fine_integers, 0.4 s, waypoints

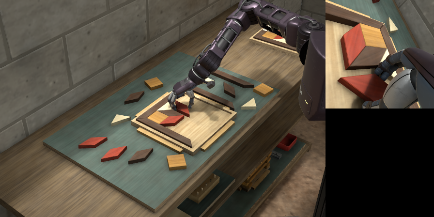R 472 -252 867, 0 0 -100, 100 8 0, 44, tips 13 10 104, 20 68 105, 6 66 104, -9 35 47, -18 35 42. Base. Camera 565 1183 1924, -1 -80 -60, -100 2 -1
47179,-25249,86695,-21288,-23097,-43,4360,1262,1037,10440,2018,6760,10533,555,6555,10449,-874,3521,4718,-1829,3523,4248,0,0,0

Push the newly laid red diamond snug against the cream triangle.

44443,-25188,88166,-21069,-22856,543,4582,1271,1015,10440,2003,6779,10520,561,6835,10541,-874,3421,5018,-1781,3324,4555,3,-1,1
